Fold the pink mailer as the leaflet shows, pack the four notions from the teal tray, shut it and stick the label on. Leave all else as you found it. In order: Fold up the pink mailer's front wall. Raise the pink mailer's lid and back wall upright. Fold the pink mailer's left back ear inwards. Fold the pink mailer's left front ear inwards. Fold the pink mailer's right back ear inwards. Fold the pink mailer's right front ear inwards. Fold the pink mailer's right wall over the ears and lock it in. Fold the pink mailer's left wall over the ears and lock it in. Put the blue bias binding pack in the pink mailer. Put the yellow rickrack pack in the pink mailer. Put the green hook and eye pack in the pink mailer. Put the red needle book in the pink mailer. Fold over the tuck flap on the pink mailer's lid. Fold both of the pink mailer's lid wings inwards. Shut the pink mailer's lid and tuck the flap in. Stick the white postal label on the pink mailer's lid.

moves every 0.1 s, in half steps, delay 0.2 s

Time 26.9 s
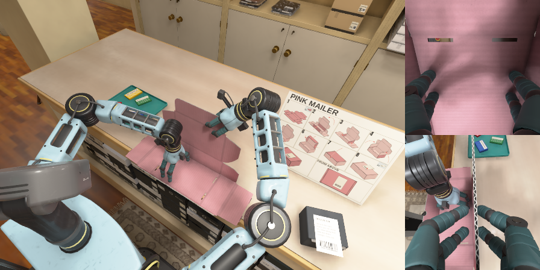C548 R516637384450581531556504583008t519488631i519512631m481514631r481488631e543626298 L482696381500600500556500583104t518560631i519439631m481439631r481561631e407630393

R458492500491500468500t500504500r500504500
R476498501495500482500t500504500m500499500r500504500 Lm500506502
Rt500504500r500504500
Rt500501500i500496499m500495499r500503499
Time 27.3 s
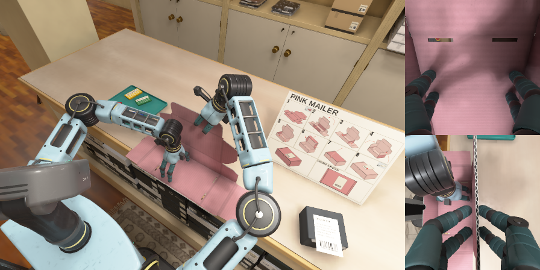C548 R509636384468591526556496583005t519493631i519515631m481515631r481492631e537619301 L482696381500600500555500583104t518560631i519440631m481439631r481561631e407630393

Rt500507496i500485494m500484494r500512494 Lr500496502
Rt500515491i500473486m500472485r500523485
Rt500521485i500466477m500465476r500531476 Lr500495502
R500500500500500502500t500520486i500468478m500467477
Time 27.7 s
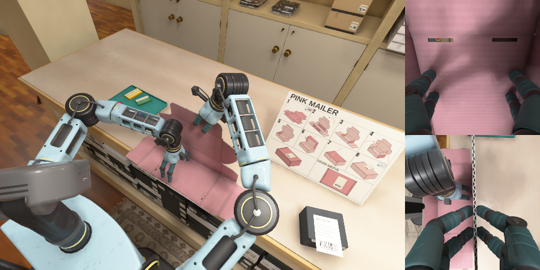C548 R509636384469592525556496583000t519496630i519510630m481511630r481497629e536619302 L482696381500600500556500583104t518560631i519440631m481439631r481561631e407630393

R504502504498500504500m500468478r500529478 Lr500495501
R508504510496500504500t500519488i500469479
R509508514494500504500
R510508512494500504500 L494496496t500490500i500510500m500512500r500489500
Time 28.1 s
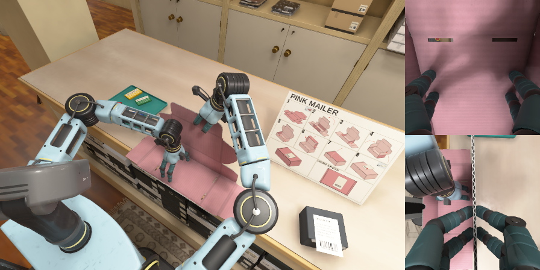C548 R509636385467591524556498583000t519497629i519509629m481510630r481497629e535619303 L482696381500600500556500583104t518560631i519440631m481439631r481560631e407630393

R506508508 L486450488t500488500i500512500m500513500r500487500
L479404481t500488500i500512500m500512500r500488500
L473380479t500489500i500511500m500511500r500489500
L471392485502506498500t500488500i500512500m500512500r500488500
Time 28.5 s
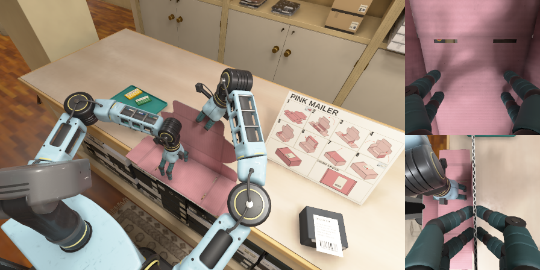C548 R511636387466591522556501583000t519497629i519509629m481510630r481497629e533619306 L480689379500600500555500583083t518549631i519450631m481450631r481550631e405627393

L470420497504518492500t500488500i500512500m500512500r500488500e456468494
L466446511506534486500t500488500i500512500m500512500r500489500e442482500
L457464522509550478500t500488500i500512500m500512500r500488500
L449474532511562474500t500488500i500512500m500512500r500488500
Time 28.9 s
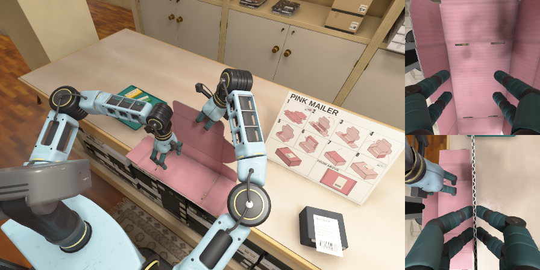C548 R511636387466591522556501583000t519497629i519509629m481510630r481497629e533619305 L475673378505600502563495577056t518535631i519463631m481463631r481537631e397621392

L440478542513568470500t500488500i500512500m500512500r500488500
L436482550513570470500t500487500i500512500m500513500r500487500
L436488556513570470500t500489500i500513500m500513500r500487500
L440492558513570470500t500494500i500511500m500506500r500494500
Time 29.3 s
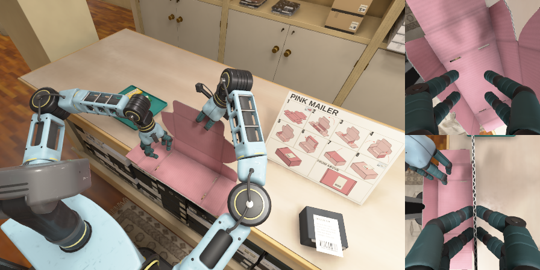C548 R511636387466591522556501583000t519497629i519509629m481510630r481497629e533619305 L465668385524597504586477546028t518520631i519476631m481477631r481524631e377627393

L446496558513570470500t500497500i500506500m500506500r500494500
L452500560513570470500t500496499i500505498m500506498r500494498
L460506569513570470500t500487495i500517492m500519492r500480492
L469512579515570471500t500500499i500501500m500501500r500498500
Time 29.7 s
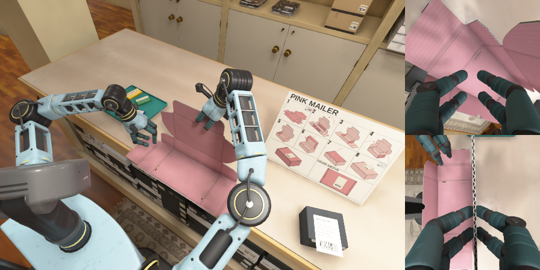C548 R511636387466591522556501583000t519497629i519509629m481510630r481497629e533619305 L456666396542591497591458505011t518513631i519486631m481486631r481515631e359637389

L479518589515570469500t500503501
L497524596513566470500t500506502
L518528599513558474500e549504528
L544536600511544480500
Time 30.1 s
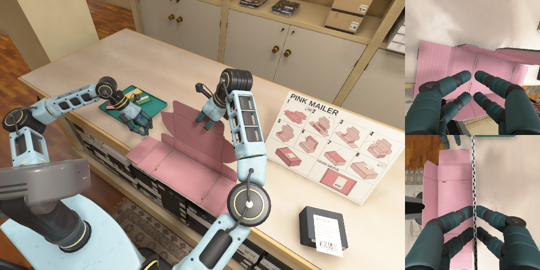C548 R511636387466591522556501583000t519497629i519509629m481510630r481497629e533619305 L452669411554582483575443465007t518512631i519488631m481488631r481511631e355642387

L567546596r500501500
L577564581504510494500
L566582550
L547584520
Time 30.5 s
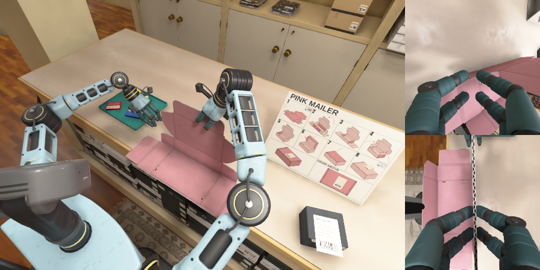C548 R511636387466591522556501583000t519497629i519509629m481510630r481497629e533619305 L461676429557578474561439450009t518513631i519487631m481487631r481513631e371643394

L524556503
L510526496
hold
hold
